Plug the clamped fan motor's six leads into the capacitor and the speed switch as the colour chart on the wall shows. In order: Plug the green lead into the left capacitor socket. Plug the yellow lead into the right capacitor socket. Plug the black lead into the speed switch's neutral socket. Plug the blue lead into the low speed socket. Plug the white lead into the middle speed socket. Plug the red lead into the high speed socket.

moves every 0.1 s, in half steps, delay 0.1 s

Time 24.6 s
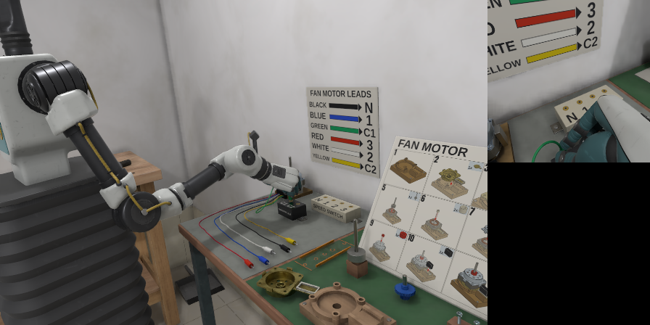C516 R526602525517577562596500474000t515536625i517551625m507544572r490540564l478539558e425582462

R496512500i502487495m500500497r500500497
R496524500
R496530498t501520494i502486495m500500497r500500497l500500498
R497532501t499514496i501493497m500500497l500500498
R498532504
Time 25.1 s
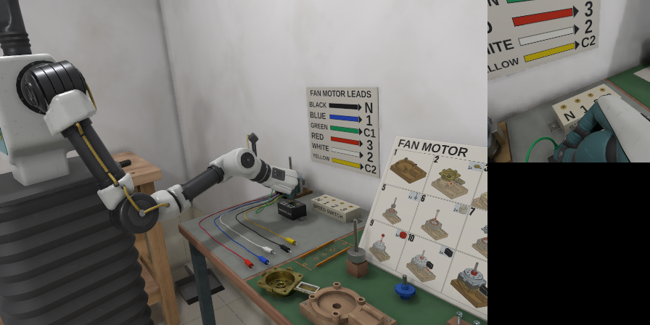C516 R526603524518576563596499474000t518538626i517547624m507544568r490540561l479540555e424582461

R498530504r500501499l500501499
R496530503t497512496i502490496l500501500
R497528501t497513496i502489496r499502499
R498528504t497514495i502488495m500501499l500501499
R499528506t497515495i502487495m500501498r500501499
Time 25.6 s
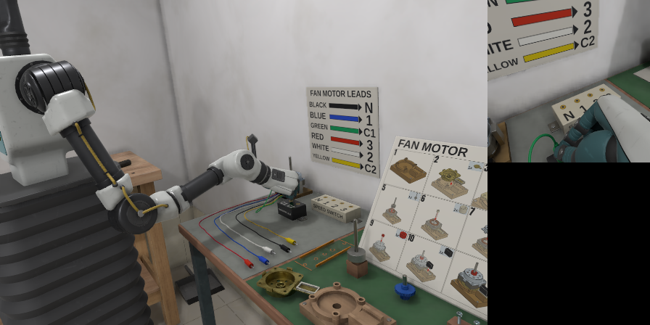C516 R526603524518575563596498474000t519541625i517550625m507544566r490541558l478541553e424582460

hold
Rm500500498r500501498l500500499
hold
hold
R498510504t496514495i501490496m500500501
